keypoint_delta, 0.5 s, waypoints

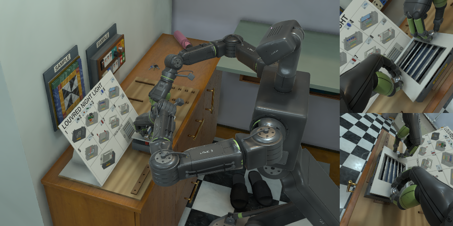R -19 1086 1434, -2 100 -3, -56 -4 -83, 14, tips 15 33 124, 24 63 125, 5 62 125, -10 40 61, -21 40 55. L -73 1084 1278, -3 100 2, 73 3 -69, 14, tips 17 -34 124, 23 -62 125, 6 -64 125, -10 -40 59, -21 -40 54. Base. Camera 1181, 1 61 80, 100 -2 0

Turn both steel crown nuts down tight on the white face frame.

R502500496498499483493500528t501502499i499499499m501498499r500500497l500500497 L495499497482500509527501502t497489497i500504499m500505498r500499497l500499498 B500500500
